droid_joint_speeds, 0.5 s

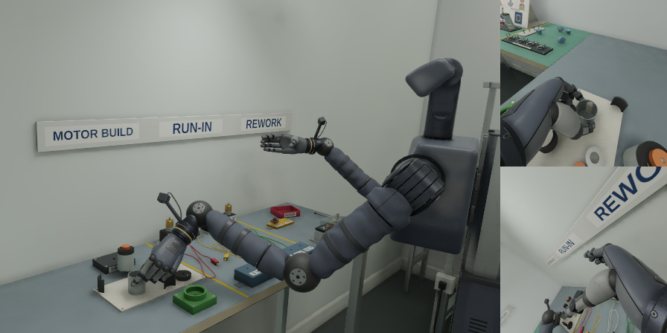R joints 32 36 -5 102 -87 47 -131, 596 -187 1144, 9 100 -1, 99 -9 9, 96, tips 15 -12 123, 21 106 124, 4 106 125, -13 107 122, -28 104 102. L joints 38 12 0 73 -39 -91 118, 651 473 865, 56 31 -77, 47 -88 0, 23, tips 15 -21 124, 16 -73 125, 6 -44 70, -10 -40 62, -21 -39 56. Torso joints 653. Base. Camera -36 1206 1374, 46 -86 -21, -88 -48 6

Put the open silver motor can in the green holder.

[0.00, 0.00, 0.00, 0.00, 0.00, 0.00, 0.00, 0.00, 0.000, 0.000, 0.000, 0.000, 0.000, 0.000, 0.000, 0.000, 0.000, 0.000, 0.000, 0.000, 0.000, 0.000, 0.000, -0.05, 0.02, 0.02, 0.20, 0.05, -0.05, -0.14, 0.92, 0.000, 0.000, 0.000, 0.000, 0.000, 0.000, 0.000, 0.000, -0.007, 0.000, -0.001, -0.007, -0.002, -0.003, -0.007, 0.000, 0.000, 0.000, 0.000]
